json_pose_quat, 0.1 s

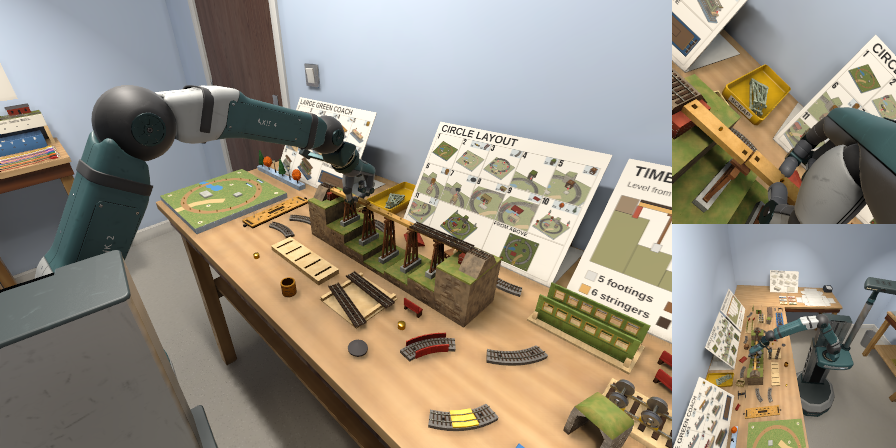R 217 -624 135, 3 0 -100, 18 -98 0, 3, tips 18 33 107, 18 57 108, 7 45 63. Base. Camera -461 -151 562, 74 -44 -51, -54 -84 -7
{"arm": {"position": [0.217, -0.624, 0.135], "rotation": [0.001, 0.996, 0.091, 0.014], "gripper": 0.003, "thumb": [0.018, 0.033, 0.107], "index": [0.018, 0.057, 0.108], "middle": [0.007, 0.045, 0.063]}, "base": [0.000, 0.000, 0.000]}

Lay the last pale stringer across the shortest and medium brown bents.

{"arm": {"position": [0.217, -0.624, 0.132], "gripper": 0.000, "thumb": [0.018, 0.038, 0.104], "index": [0.020, 0.051, 0.105]}}
